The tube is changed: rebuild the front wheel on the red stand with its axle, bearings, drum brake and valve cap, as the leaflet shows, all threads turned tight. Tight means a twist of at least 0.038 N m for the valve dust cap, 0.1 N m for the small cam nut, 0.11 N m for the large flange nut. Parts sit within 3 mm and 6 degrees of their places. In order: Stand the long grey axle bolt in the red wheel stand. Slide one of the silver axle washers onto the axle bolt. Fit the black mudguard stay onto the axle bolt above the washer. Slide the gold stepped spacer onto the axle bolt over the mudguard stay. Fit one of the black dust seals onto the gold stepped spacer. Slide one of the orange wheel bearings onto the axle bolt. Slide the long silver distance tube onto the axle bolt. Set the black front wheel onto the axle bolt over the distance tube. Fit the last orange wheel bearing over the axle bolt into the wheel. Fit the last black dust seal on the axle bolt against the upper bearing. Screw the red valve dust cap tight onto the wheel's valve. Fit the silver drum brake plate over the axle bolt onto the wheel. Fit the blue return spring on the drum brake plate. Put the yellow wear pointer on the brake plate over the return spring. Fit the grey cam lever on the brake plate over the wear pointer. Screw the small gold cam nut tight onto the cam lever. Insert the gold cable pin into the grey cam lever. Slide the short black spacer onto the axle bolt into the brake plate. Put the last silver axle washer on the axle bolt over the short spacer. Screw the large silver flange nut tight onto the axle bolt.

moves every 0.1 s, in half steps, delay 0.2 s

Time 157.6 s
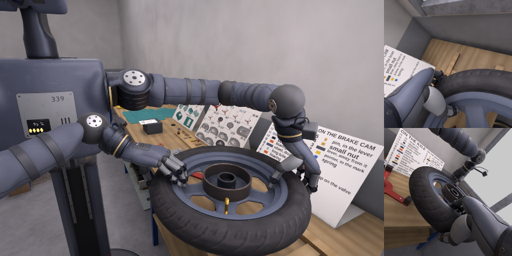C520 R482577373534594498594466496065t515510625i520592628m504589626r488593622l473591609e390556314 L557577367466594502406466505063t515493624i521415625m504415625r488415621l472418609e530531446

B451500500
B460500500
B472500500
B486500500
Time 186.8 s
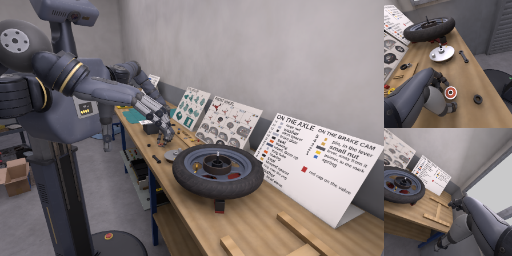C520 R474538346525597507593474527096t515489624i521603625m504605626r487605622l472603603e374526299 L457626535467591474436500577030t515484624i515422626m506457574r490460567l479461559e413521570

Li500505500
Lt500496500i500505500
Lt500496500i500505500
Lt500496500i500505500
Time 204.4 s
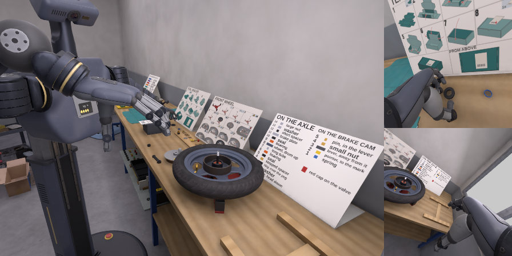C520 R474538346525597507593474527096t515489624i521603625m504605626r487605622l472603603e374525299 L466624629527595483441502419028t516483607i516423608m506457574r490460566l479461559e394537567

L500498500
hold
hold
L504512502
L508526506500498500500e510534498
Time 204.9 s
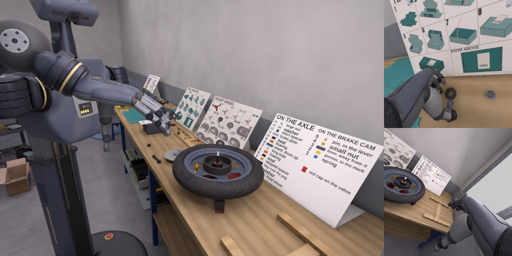C520 R474538346525597507593474527096t515489624i521603625m504605626r487605622l472603603e374526299 L466624629527595484441503419028t516483607i516423608m506457574r490460566l479461559e394537567

L510530506
L504526502
L500518500
L498510500
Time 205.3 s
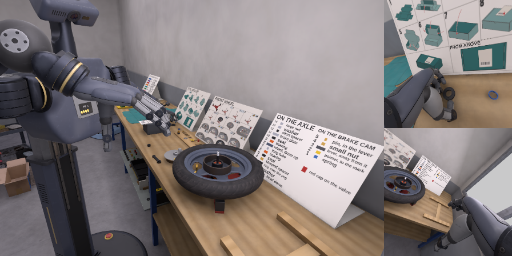C520 R474538346525597507593474528096t515489624i521603625m504605626r487605622l472603603e374525299 L467629630527595484442503419028t516483607i516423608m506457574r490460566l479461559e396543567

L498506500
hold
L500502500
hold
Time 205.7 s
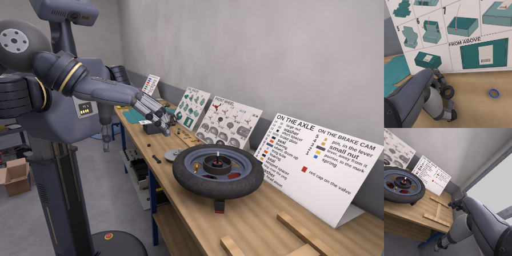C520 R474538346525597507593474527096t515489624i521603625m504605626r487605622l472603603e374525299 L467631630527595484442503419028t516483607i516423608m506457574r490460566l479461559e396545566

hold
hold
L500504500
hold
hold
L500506500
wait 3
Lt500496500i500504500
Lt500495500i500505500
L502506500i500505500
Lt500496500i500505500
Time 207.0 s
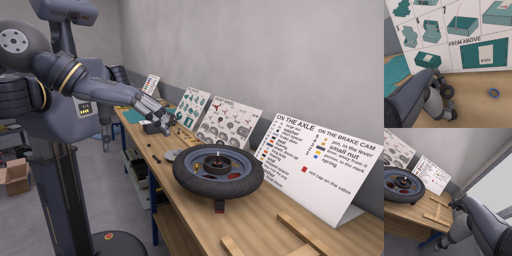C520 R474538346525597507593474527096t515489624i521603625m504605626r487605622l472603603e374525299 L467631630527595484442502419025t517481606i516426608m506457574r490460566l479461559e397545566

Li501505500
Li501505500
Lt499503500i500505500
Lt499500500i500501500
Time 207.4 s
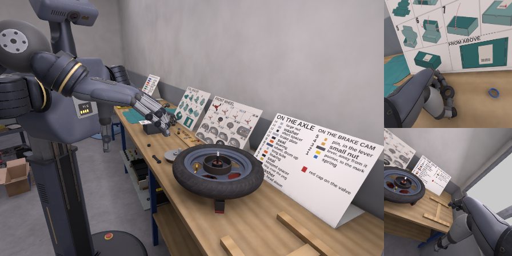C520 R474538346525597507593474527096t515489624i521603625m504605626r487605622l472603603e374525299 L467631630527595484442502419019t517479606i517432608m506457574r490460566l479461559e397545566

Lt500497500i500502499m500500499r500500499
Lt500494500i500503498m500500497r500500497l500500498
Li501504498l501500497
Lt500495499i501506498m500500497r500500497
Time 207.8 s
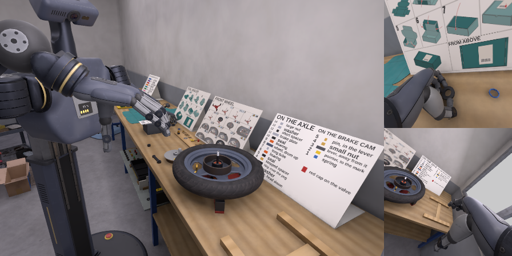C520 R474538346525597507593474527096t515489624i521603625m504605626r487605622l472603603e374525299 L467631630527595484442502419018t517477606i517433608m506457573r490460565l479461559e397545566

Lm500500497r500500497l501499497
Lm500500497r500500497
Lm500500497r500500497l500500498
L500502500m500500497r500500497l500500498
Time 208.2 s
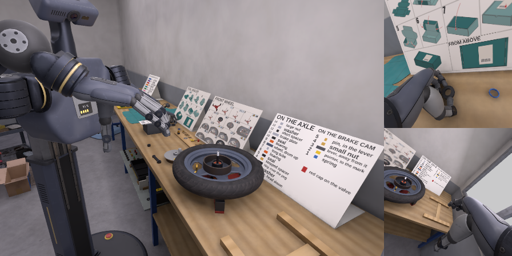C520 R474538346525597507593474527096t515489624i521603625m504605626r487605622l472603603e374525299 L467631630527595484442503419017t518476606i517432608m506457569r490460561l479460555e397545566

L500486500
L502470496500502500500m500500497r500499498l500499498
L508466478500506500500t499498499i501506498m500499498
L516472456500512500500t499499499i501504499r499498500l500499500
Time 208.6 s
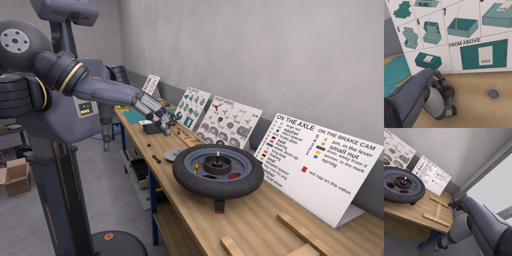C520 R474538346525597507593474528096t515489624i521603625m504605626r487605622l472603603e374526299 L467628630526595484442503419017t518476607i517432608m506457565r490460558l479460553e396542567

L526476428500520500500m500499501
L536478404500528500500t499499499m500500502r500499501l500500502
L542478392500532500500t499498499i500505498
L542478386500534500500
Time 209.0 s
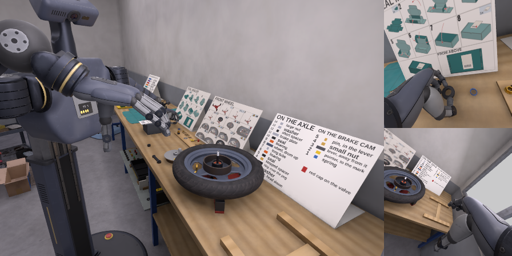C520 R474538346525597507593474527096t515489624i521603625m504605626r487605622l472603603e374525299 L473622615524595481431503428018t517477607i518432608m506456565r490458558l478459553e392533567

L544478384498534500500t500497498i501506497m500500499r500500499l500499499
L544478384498534500500t499496498m500499498r499499498l500499498e518460504
L544478384498534500500i501507497e530458506
L542478384498532500500m500500498
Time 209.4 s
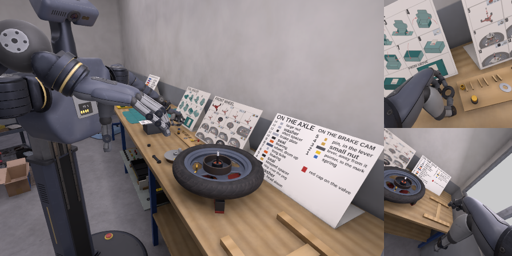C520 R474538346525597507593474527096t515489624i521603625m504605626r487605622l472603603e374525299 L482618589518595476415503448017t517476607i517432608m506456565r490458558l478459553e394523568

L544476384498532498500t500496498m500500499r500499499l500500499
L544476384500534498500
L544476384500534500500
L544478384500534500500i501506498
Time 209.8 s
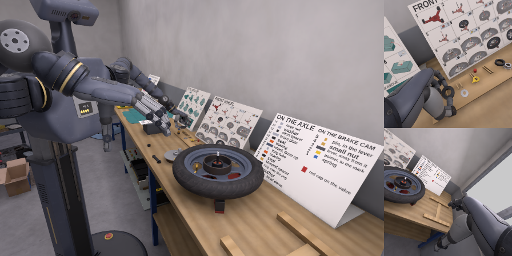C520 R474538346525597507593474527096t515489624i521603625m504605626r487605622l472603603e374525299 L491612564512595472404503471018t517476607i517432608m506455563r490457556l478459551e404514569

L544478386498532500500
L542478388498532500500t499499499i501504499
L538480394500530500500m500500502r500501501l501500501
L536480400500528500500m500501503r500501502l501501502
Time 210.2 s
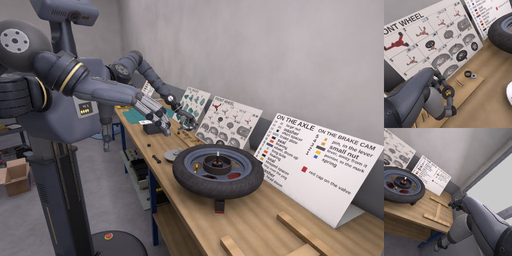C520 R474538346525597507593474527096t515489624i521603625m504605626r487605622l472603603e374525299 L501607536503595470400503499018t517476607i517432608m506455563r490457556l478459551e422505568

L536482400498528500500m500501503r500501503
L538480402498528500500r500501502l501501502
L536480400500528500500m500500501
L538480398500528498500t500498499i500505498
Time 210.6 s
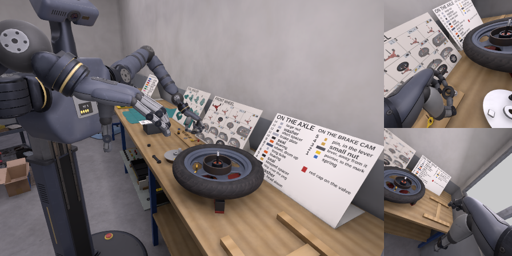C520 R474538346525597507593474527096t515489624i521603625m504605626r487605622l472603603e374525299 L509603514496595470402502520017t517476607i517432608m506456566r490458559l479460554e440500563

L540480394500528498500t500497499i501506498m500500499r500500499l500499499
L542476388500530500500t500496498m500500498r500499498
L544476384498534500500m500499497l500499498
L544476384498534500500i501507497r500499498e568518458
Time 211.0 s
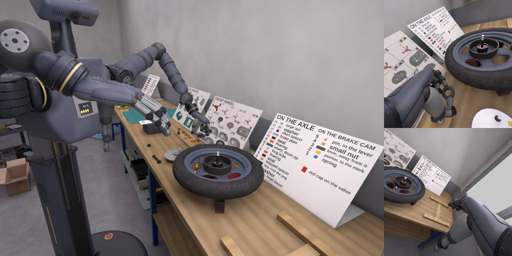C520 R474538346525597507593474527096t515489624i521603625m504605626r487605622l472603603e374525299 L516599494490595472408502538017t517476607i518432608m506456566r490458558l478459553e458496553

L546474384498532498500t500496498
L546474382498532498500m500500499l500499499
L544476384500532498500
L542476392500530498500
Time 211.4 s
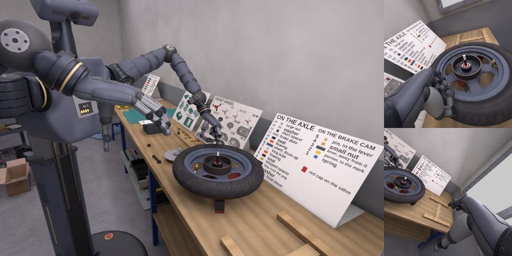C520 R474538346525597507593474527096t515489624i521603625m504605626r487605622l472603603e374525299 L526594468483595474420502560018t517476607i517432608m506455563r490457557l478458551e473501542

L538478404498528498500
L528484428498522498500
L520488452500514498500
L512492476t500497498i501506497r500500499
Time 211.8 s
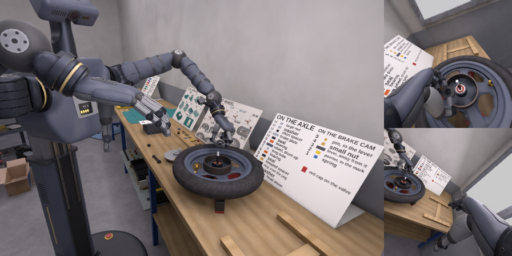C520 R474538346525597507593474527096t515489624i521603625m504605626r487605622l472603603e374525299 L533590447478595478435502576018t517476607i517432608m506455563r490457557l478458551e485507530

L504496492498502500500t499499498i500504498
L500498500498500500500t499499499m500500502r500501501l501501502
Lm500501503r500501503
L500500500m500501503l501501503
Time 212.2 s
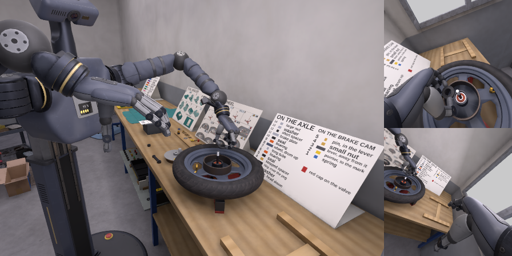C520 R474538346525597507593474527096t515489624i521603625m504605626r487605622l472603603e374525299 L534590444477595479437502577018t517476606i517432608m506455563r490457556l478458551e486508528

L488504492t500499499m500500502r500500502
L476506482
L478504482
L486504490
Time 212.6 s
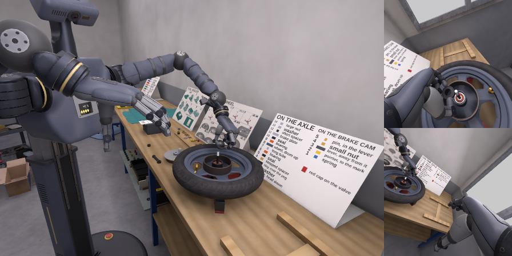C520 R474538346525597507593474527096t515489624i521603625m504605626r487605622l472603603e374525299 L532590442478595478437503577018t517477607i517432608m506456567r490458559l479459554e487506527

L494506494
L498510498
L498512500
L498512500e504500492
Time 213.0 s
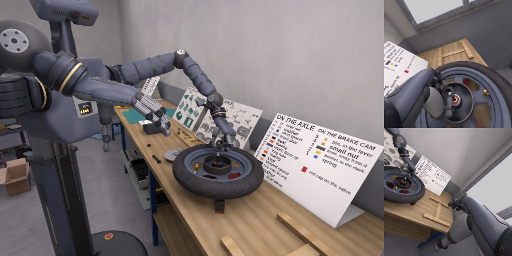C520 R474538346525597507593474527096t515489624i521603625m504605626r487605622l472603603e374525299 L530592440478595479437503577018t517477607i517432608m506456567r490458560l479459554e487506526

L500516500e506498488
L500520500e506500488
L498532500e510498478
L500538500e512492468
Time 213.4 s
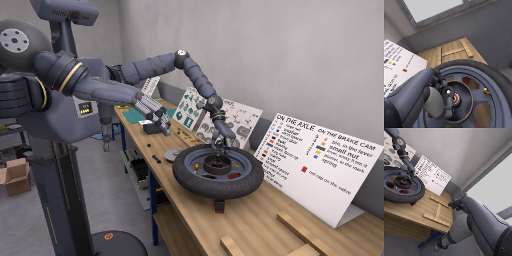C520 R474538346525597507593474527096t515489624i521603625m504605626r487605622l472603603e374525299 L530595440478595479437503577018t517477607i517432608m506456567r490458560l479459554e488506524

L500526502
hold
hold
hold
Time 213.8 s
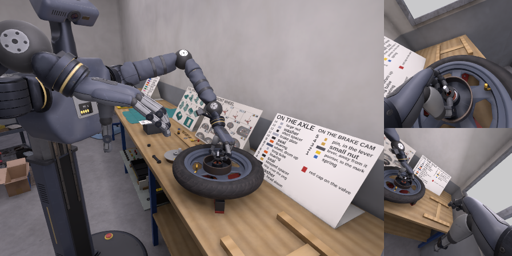C520 R474538346525597507593474527096t515489624i521603625m504605626r487605622l472603603e374525299 L530601440478595479437503577018t517477607i517432608m506456567r490458560l479459554e490506520

L500498500502500500500
hold
hold
Li501503499m500500501
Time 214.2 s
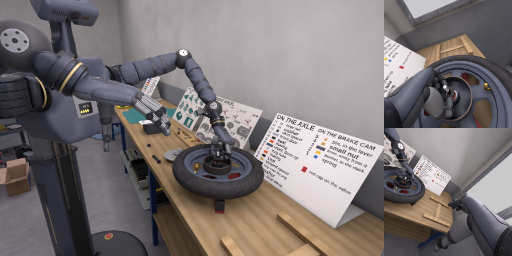C520 R474538346525597507593474527096t515489624i521603625m504605626r487605622l472603603e374525299 L530600440478595479437502577018t517477607i517432608m506456567r490458560l479459554e490505519

Li500501500
Lt500501500i500499500m500500499
Lt500502500i500498500m500500499
Lt500504501i500497500
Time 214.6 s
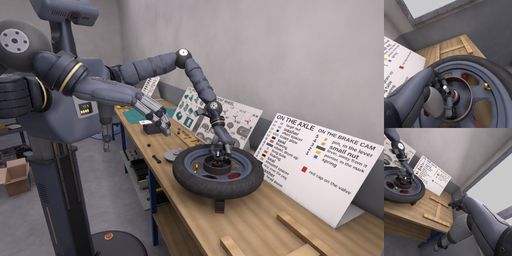C520 R474538346525597507593474527096t515489624i521603625m504605626r487605622l472603603e374525299 L530600441478595479437502577018t517477606i517432608m506456567r490458560l479459554e490505519

Lt499506501i499492500m500500502r500501502l500501501
Lt499504500m500501505r500500502l500502503
Li499496499m500501505r500500502
Lm500500505r500500502l501501502
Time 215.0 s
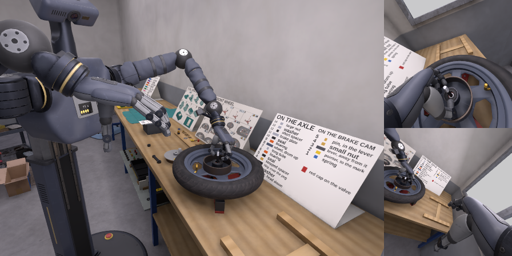C520 R474538346525597507593474527096t515489624i521603625m504605626r487605622l472603603e374525299 L530600440478595479437502577027t516483607i516424608m506456569r490459561l478460556e490505519

Lm500500503r500500502l501500502
Lr500500502
Lr500500502
Ll500500501
L500498500r500501501
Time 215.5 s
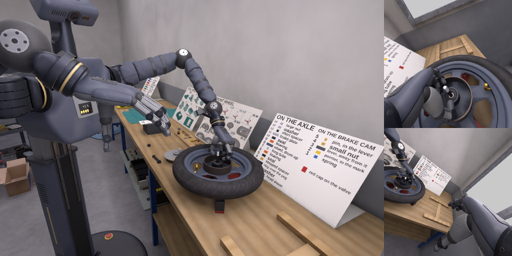C520 R474538346525597507593474527096t515489624i521603625m504605626r487605622l472603603e374525299 L530600440478595479437502577028t516483607i516424607m506457574r490458564l479461559e490505519

L502484502
L504464504r500501501
L510442510e482476522
L516424518500500498500e476478536
L502408528500500492500e460468552
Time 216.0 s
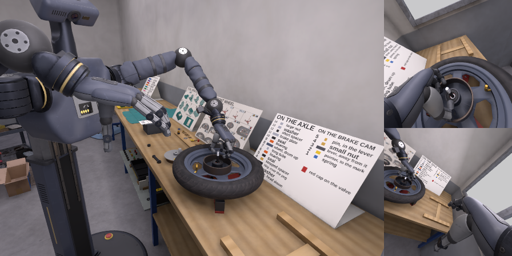C520 R474538346525597507593474527096t515489624i521603625m504605626r487605622l472603603e374525299 L530595441478595479437502577028t516483607i516424607m506457574r490460566l479461559e488501521

L480396534500502484500e442452562
L460392538500502478500
L448392536500502476500
L444394536500502476500
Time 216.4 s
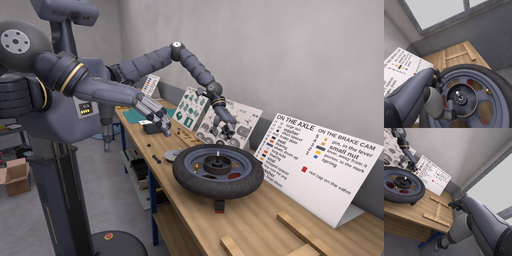C520 R474538346525597507593474527096t515489624i521603625m504605626r487605622l472603603e374525299 L530574448486597479437508578028t516483607i516424607m506457574r490460566l479461559e476491534

L446396536500500476500
L450404534500500476500e400448536
L456416530500500480500
L468438524502500486500
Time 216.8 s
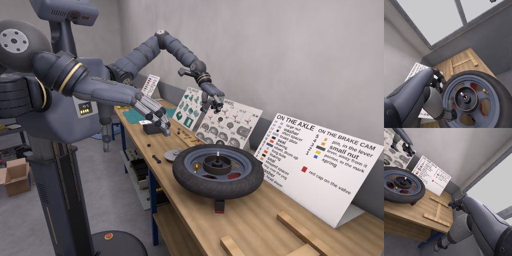C520 R474538346525597507593474527096t515489624i521603625m504605626r487605622l472603603e374525299 L518551455505597478440520578028t516483607i516424607m506457574r490460566l479461559e454478544

L478460516502500490500
L490480508
hold
hold
